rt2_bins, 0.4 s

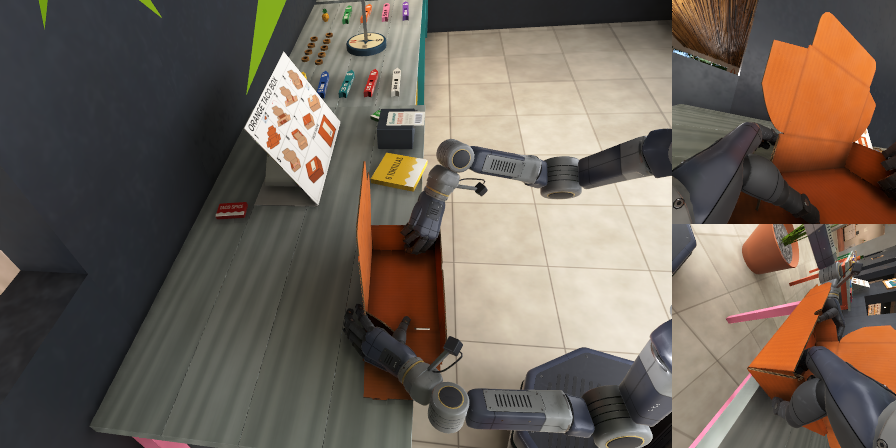R 601 -18 26, 56 5 -83, -31 94 -15, 17, tips 15 31 123, 23 65 124, 6 62 123, -10 44 62, -21 40 55. L 596 215 32, 47 -80 -38, -85 -27 -46, 96, tips 27 15 122, 20 -94 127, 4 -107 125, -13 -107 122, -28 -105 102. Base. Camera 354 710 874, 37 -60 -70, -90 -42 -12

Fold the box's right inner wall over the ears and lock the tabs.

0 128 128 128 127 127 129 255 130 136 124 127 125 127 127 125 127 128 129 128 128 129 126 128 128 128 128 128 128 0 127 127 128 129 126 128 128 128 128 128 128 128 128 128 128 128 128 128
